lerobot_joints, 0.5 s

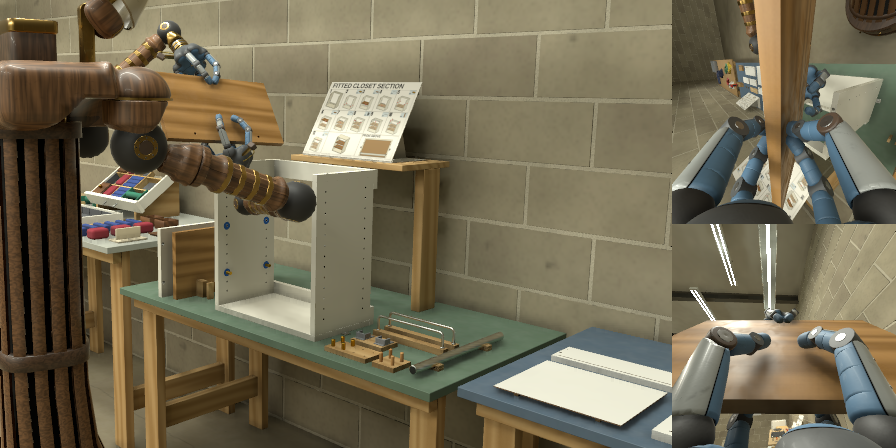R joints 3 71 -96 89 -114 -62 -32, 545 350 627, -5 56 83, 57 70 -43, 59, tips 0 -39 179, 40 0 179, 0 40 178, -40 0 179. L joints 82 93 -47 93 139 -99 4, 535 441 750, 20 -75 -63, -80 25 -55, 19, tips 0 16 174, 22 -9 179, 9 -23 179, -13 4 174. Torso joints 346. Base. Camera -459 -1976 726, 52 84 -16, 85 -52 2
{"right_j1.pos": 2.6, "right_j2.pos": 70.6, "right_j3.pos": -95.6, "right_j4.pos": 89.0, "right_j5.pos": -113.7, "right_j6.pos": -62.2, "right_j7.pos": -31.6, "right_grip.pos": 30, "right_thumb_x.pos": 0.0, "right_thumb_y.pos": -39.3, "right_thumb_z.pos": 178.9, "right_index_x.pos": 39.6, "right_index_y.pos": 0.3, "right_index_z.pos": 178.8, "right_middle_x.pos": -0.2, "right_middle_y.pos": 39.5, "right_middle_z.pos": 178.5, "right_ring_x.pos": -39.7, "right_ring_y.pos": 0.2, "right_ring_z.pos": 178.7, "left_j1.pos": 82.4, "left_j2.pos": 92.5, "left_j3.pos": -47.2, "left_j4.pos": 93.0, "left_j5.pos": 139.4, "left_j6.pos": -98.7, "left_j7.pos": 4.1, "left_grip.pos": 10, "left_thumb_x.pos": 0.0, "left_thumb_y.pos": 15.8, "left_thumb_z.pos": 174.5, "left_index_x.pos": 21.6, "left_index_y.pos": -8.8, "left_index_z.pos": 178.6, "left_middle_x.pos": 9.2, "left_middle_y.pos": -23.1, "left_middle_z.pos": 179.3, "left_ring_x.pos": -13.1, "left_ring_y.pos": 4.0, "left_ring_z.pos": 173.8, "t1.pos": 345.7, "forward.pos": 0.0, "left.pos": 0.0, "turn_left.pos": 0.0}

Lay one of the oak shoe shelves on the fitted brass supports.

{"right_j1.pos": 0.5, "right_j2.pos": 72.1, "right_j3.pos": -93.6, "right_j4.pos": 88.6, "right_j5.pos": -111.3, "right_j6.pos": -60.2, "right_j7.pos": -32.7, "right_grip.pos": 31, "right_thumb_x.pos": 0.0, "right_thumb_y.pos": -40.0, "right_thumb_z.pos": 178.2, "right_index_x.pos": 39.6, "right_index_y.pos": 0.3, "right_index_z.pos": 178.8, "right_middle_x.pos": -0.2, "right_middle_y.pos": 39.6, "right_middle_z.pos": 178.4, "right_ring_x.pos": -39.8, "right_ring_y.pos": 0.2, "right_ring_z.pos": 178.7, "left_j1.pos": 82.5, "left_j2.pos": 91.9, "left_j3.pos": -47.0, "left_j4.pos": 93.0, "left_j5.pos": 139.9, "left_j6.pos": -98.2, "left_j7.pos": 4.2, "left_grip.pos": 2, "left_thumb_x.pos": 0.0, "left_thumb_y.pos": -1.7, "left_thumb_z.pos": 162.7, "left_index_x.pos": -9.8, "left_index_y.pos": 7.7, "left_index_z.pos": 156.8, "left_middle_x.pos": -0.3, "left_middle_y.pos": -7.6, "left_middle_z.pos": 170.5, "left_ring_x.pos": 8.0, "left_ring_y.pos": -6.0, "left_ring_z.pos": 159.2, "t1.pos": 347.9, "forward.pos": 0.0, "left.pos": 0.0, "turn_left.pos": 0.0}
